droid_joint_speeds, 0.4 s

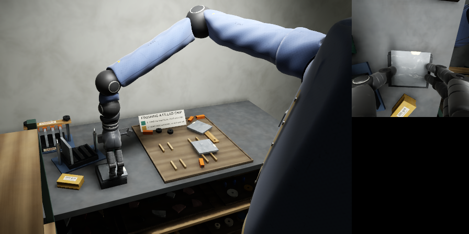R joints 95 28 -118 97 -63 1 14, 764 -129 908, -1 1 -100, -81 58 1, 71, tips 0 -46 176, 15 48 178, -15 48 178. Torso joints 828. Camera 97 611 1654, 41 -78 -46, -87 -49 5

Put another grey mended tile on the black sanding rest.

[0.00, 0.00, 0.00, 0.00, 0.00, 0.00, 0.00, 0.40, 0.000, -0.108, 0.019, 0.000, 0.086, 0.010, 0.000, 0.088, 0.011, 0.000]
